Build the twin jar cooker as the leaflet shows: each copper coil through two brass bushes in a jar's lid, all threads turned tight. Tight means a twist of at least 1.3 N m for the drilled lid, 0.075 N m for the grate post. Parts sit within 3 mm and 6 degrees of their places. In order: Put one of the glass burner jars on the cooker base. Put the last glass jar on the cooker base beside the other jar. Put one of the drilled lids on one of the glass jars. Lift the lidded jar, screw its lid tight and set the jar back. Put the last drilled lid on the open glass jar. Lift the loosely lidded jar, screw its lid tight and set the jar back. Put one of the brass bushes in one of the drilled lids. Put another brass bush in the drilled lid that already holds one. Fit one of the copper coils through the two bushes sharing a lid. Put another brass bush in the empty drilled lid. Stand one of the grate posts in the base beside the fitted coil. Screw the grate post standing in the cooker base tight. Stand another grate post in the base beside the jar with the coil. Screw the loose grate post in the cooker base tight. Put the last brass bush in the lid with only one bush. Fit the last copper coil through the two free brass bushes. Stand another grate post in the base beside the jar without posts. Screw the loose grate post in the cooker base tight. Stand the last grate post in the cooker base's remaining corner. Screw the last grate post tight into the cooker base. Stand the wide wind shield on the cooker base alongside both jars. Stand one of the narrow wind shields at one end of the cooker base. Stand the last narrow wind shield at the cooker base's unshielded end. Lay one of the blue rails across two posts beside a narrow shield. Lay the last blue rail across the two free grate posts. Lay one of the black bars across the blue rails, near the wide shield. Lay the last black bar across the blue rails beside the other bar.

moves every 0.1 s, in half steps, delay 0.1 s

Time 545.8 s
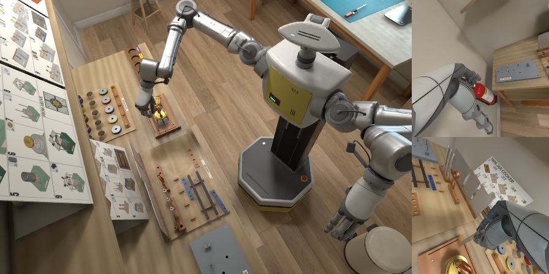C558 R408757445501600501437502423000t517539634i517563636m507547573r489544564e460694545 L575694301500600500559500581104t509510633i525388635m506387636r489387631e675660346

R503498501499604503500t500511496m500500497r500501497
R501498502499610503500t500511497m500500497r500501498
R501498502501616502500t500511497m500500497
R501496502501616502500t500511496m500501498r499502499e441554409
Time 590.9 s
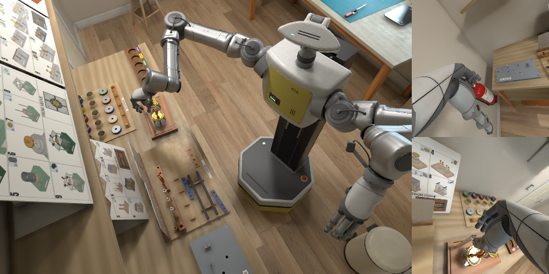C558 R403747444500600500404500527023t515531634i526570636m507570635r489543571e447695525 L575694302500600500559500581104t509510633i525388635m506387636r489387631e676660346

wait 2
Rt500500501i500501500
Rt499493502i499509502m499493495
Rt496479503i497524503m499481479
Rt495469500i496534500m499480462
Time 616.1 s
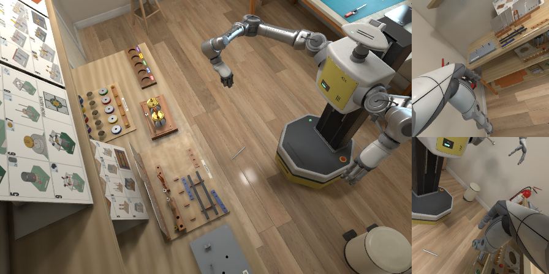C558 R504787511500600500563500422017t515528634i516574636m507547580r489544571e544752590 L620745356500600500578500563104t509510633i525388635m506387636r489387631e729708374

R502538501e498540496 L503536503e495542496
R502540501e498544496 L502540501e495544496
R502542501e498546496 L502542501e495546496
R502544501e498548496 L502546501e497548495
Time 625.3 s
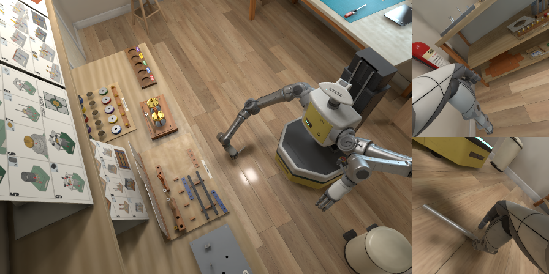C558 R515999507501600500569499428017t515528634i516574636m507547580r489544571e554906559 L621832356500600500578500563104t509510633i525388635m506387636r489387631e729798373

R500522500
R500516500
R503512500
R502510501
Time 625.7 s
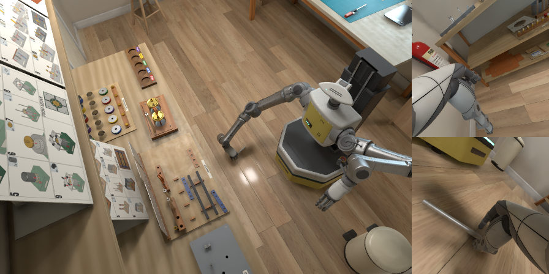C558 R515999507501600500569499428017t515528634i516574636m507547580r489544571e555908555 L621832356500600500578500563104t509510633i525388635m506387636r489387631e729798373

R500508500
R500504500
hold
hold
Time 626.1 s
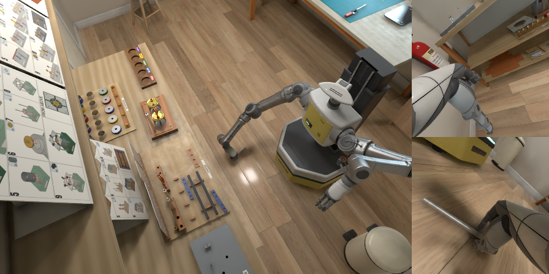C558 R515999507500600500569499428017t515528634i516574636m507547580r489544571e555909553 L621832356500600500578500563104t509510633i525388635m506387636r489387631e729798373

R500502500
R500504500
Ri500499500
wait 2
R497504503497500497500i499499500
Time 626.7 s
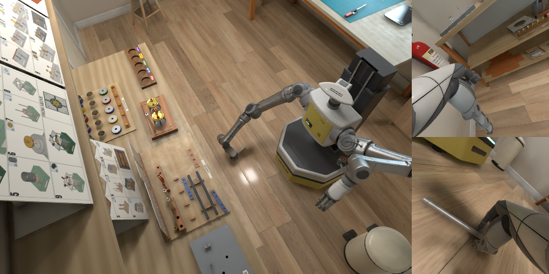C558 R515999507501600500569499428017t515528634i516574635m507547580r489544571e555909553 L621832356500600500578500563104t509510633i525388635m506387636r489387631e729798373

R497502503492500493500t500499500
hold
hold
Rt499497501i500501500
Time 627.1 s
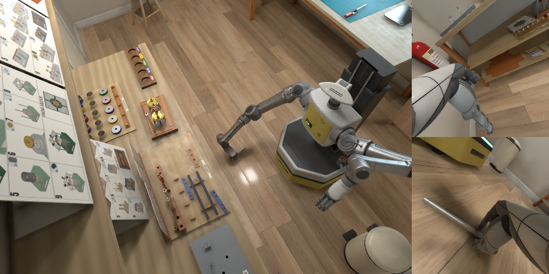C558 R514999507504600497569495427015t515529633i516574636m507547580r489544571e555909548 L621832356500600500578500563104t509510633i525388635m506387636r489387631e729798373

hold
Rt499498501i500498500
Rt500502501i500495500
R504504498t500502501
R504504498t501503500i501495500
Rt501504500i501495500
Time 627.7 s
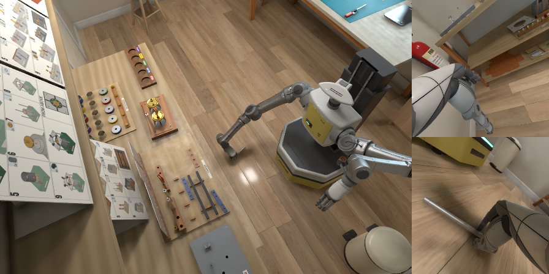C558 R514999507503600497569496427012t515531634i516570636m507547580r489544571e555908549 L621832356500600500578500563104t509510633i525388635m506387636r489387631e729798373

Rt501505500i501495500
Ri500495500
Rt501506500i500495500
Rt501507500i500494500
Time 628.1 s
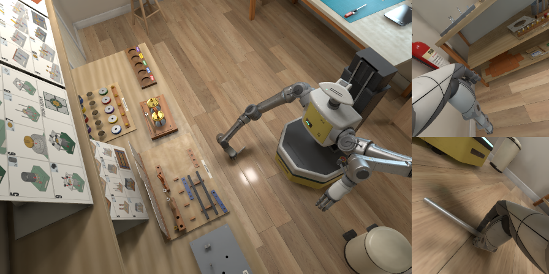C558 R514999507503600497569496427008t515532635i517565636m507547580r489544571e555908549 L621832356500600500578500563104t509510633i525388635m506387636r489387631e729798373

Rt501507500i501494500
Rt502509499i501494499
Rt502510499i500498500
Rt502509497i501495498
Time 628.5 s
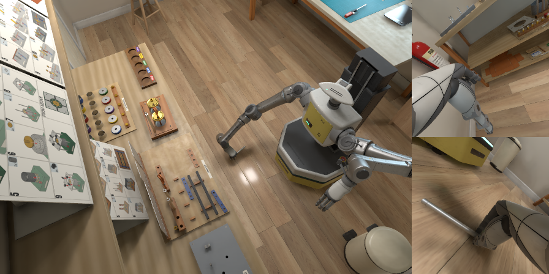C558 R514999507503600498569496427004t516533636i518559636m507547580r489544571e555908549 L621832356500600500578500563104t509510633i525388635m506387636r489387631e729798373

Rt502514496i502490497m500500497r500500498
Rt502516495i502488495r500500497
Rt502516495i502489496m500500496r500500497
Rt502516495m500500497r500500497
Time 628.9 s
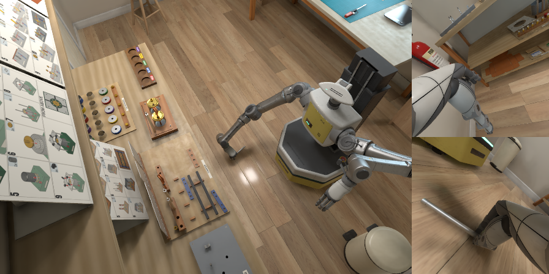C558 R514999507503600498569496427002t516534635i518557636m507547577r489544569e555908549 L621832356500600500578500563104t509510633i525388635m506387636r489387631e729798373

Rt502516496m500500497r500500497
Rt502516496m500500497r500500497
R507504495
R507496498t502516496i501491497m500500497r500501497
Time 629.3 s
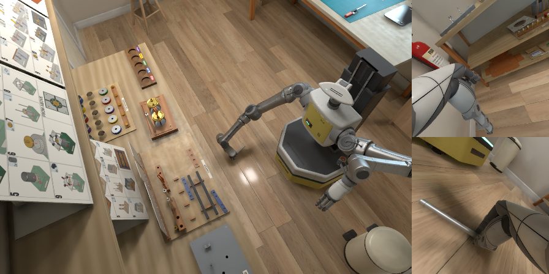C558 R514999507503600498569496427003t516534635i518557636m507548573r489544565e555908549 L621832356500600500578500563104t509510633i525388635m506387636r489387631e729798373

R506488500e496494523
R502478504t502514496m500500497r500501497e492488533 L502498501
R500470503m500500497r500501498e494486534
R502468507t501512497m500501498
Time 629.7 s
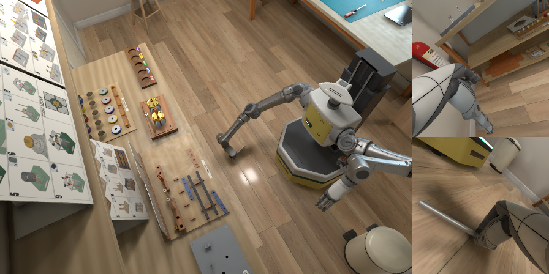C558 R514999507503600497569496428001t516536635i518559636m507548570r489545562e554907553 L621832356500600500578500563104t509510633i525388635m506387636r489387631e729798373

R503464508m500501498r500501499
R506458508
R509456511
R514456512t501507498i501493498
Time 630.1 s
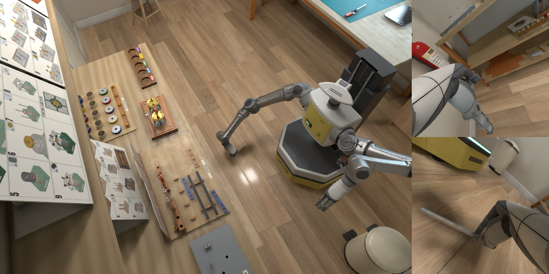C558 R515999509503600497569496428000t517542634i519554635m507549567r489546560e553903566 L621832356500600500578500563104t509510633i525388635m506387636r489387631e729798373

R517456514t501507498
R518456516t501507497
R518460519t501508497i501492497
R518464519t501509497e503476542
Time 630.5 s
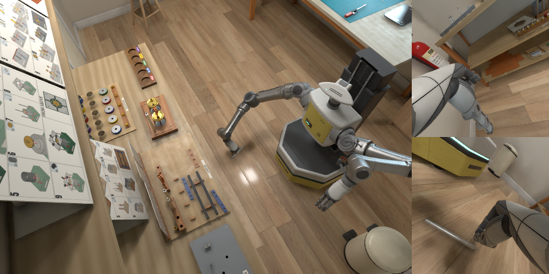C558 R518992512503600497569496428000t517542634i519554635m507549567r489546560e554899578 L621832356500600500578500563104t509510633i525388635m506387636r489387631e729798373

R514478512t501509498e500484524
R505492504498500499500t500505499i500497499m500500501e499494507
Rt501504499i501498499m500499503r500499502
R500498500m500499504r500499503
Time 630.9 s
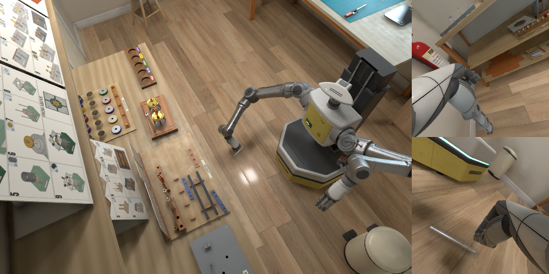C558 R521989514503600496569495428000t517542634i518554635m507549568r489546560e554896581 L621832356500600500578500563104t509510633i525388635m506387636r489387631e729798373

Rm500499504r500499504
Ri500497499
Ri500496499
Rt500499500i500501500m500500503
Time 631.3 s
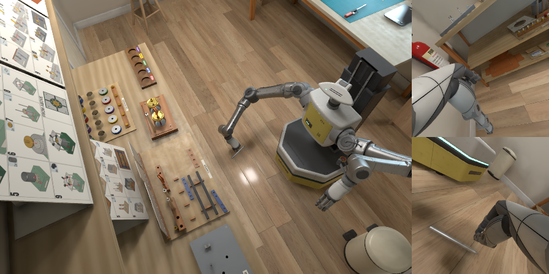C558 R521989514504600496569495428000t517542634i518555635m507547572r489545564e554896581 L621832356500600500578500563104t509510633i525388635m506387636r489387631e729798373

Rt497486503i500517504m499498518r500500501
Rt494465502i502539503m498519548r500499503
Rt493459500i503546500m499547556r500499505
Rt495467497i505537496m501559539r500499505
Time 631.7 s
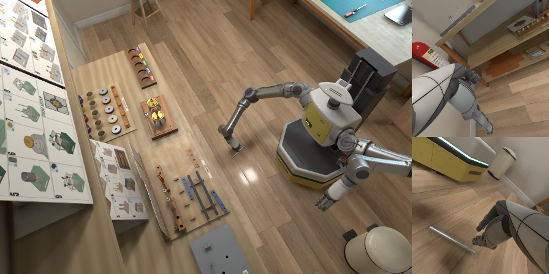C558 R521989514504600496569495428034t513518637i519581640m505554611r489544567e554896581 L621832356500600500578500563104t509510633i525388635m506387636r489387631e729798373

Rt497480496i506521496m502540512
Ri504510497m501521500
Rm500511499r500500501
hold
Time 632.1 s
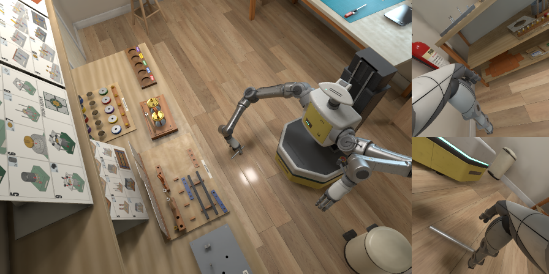C558 R521989514504600496569495428101t509491633i525607636m507608635r489544571e554896581 L621832356500600500578500563104t509510633i525388635m506387636r489387631e729798373

Rt500503501m500498500
R500500500t501507501i501501499m500492500
R500504500t502510501i501497499m500490500
R498508499t502510500i500495499m500490500
